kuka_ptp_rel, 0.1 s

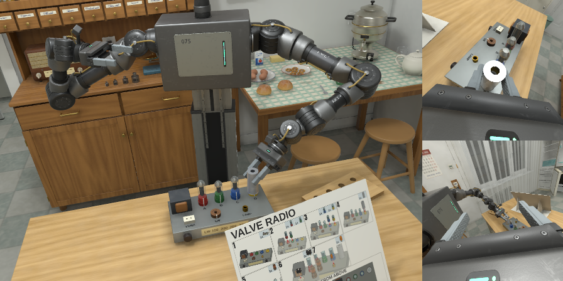R joints 22 59 35 141 -54 40 -71, 335 -255 523, 22 97 -7, 97 -22 -2, 110. L joints 62 57 -100 120 -7 -19 -113, 487 160 122, 47 -68 -57, -82 -57 0, 38. Torso joints 794. Base. Camera 1503 130 912, -85 -8 -53, -5 100 -7

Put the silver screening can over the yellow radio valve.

R: PTP_REL {A1 0.01, A2 0.00, A3 0.02, A4 0.04, A5 0.02, A6 -0.01, A7 0.05}
L: PTP_REL {A1 -0.39, A2 -0.07, A3 -0.04, A4 -0.26, A5 0.35, A6 0.12, A7 -0.40}
L: GRIP(31.6)
